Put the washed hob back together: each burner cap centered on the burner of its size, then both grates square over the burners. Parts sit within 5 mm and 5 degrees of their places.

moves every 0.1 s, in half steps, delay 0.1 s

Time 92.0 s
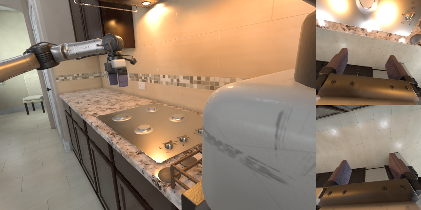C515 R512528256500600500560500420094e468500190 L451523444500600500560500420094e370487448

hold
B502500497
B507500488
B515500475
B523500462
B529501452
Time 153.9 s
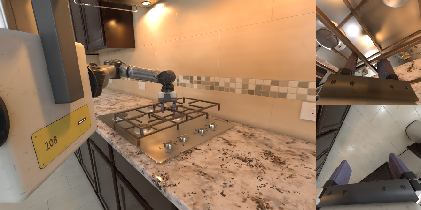C515 R495528215500600500494500400094e418500193 L505566474500600499599500484049e427506496

L438486596
L438486596
L438484596
L438484596e443488483
L438484598e449492483
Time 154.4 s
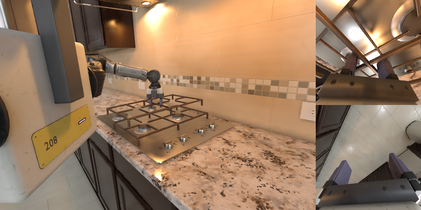C515 R495528215500600500494500400094e418500193 L488565499500600499599500485049e409499492

L438484596e461494486
L436484598
L436484596
L438484598
L438484598
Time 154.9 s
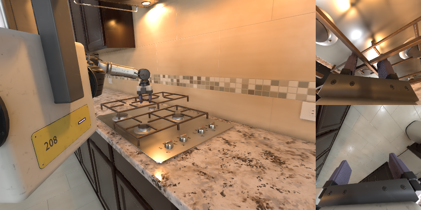C515 R495528215500600500494500400094e418500193 L471564524500600499599499485049e400498489

L438486596e494510500
L445488587
L453494575
L464514560
L475538543
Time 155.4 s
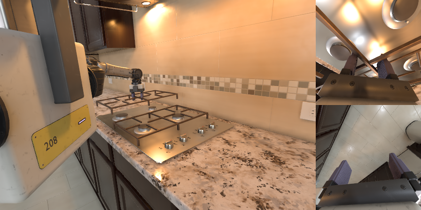C515 R495528215500600500494500400094e418500193 L456567547501600500599499486049e400501490

L488560525
L497568512
L504556502e516520507
L508538496e514516507
L508522498e508508502
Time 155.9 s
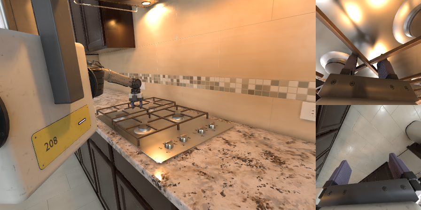C515 R495528215500600500494500400094e418501193 L455584548500600500599500486049e404507492

L504512500
hold
hold
hold
L500488502500500500500
hold
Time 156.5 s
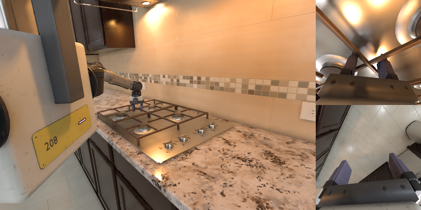C515 R495528215500600500494500400094e418500193 L455586548500600500599500486049e405507492

hold
hold
L502498504500500500520
hold
hold
hold
